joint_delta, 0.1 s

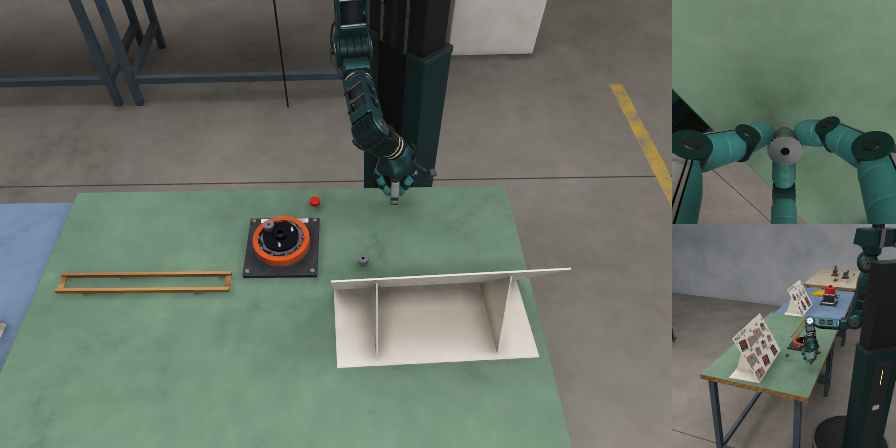R joints -57 -1 91 39 -101 76, 168 262 851, 0 0 -100, 96 -27 0, 19, tips 0 -18 152, 16 9 152, -15 9 152. Torso joints 825. Base. Camera 850 899 1859, -39 -50 -77, -76 64 -4

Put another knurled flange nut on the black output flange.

R508506558492420475485t500507497i491494495m509495495 B500500500
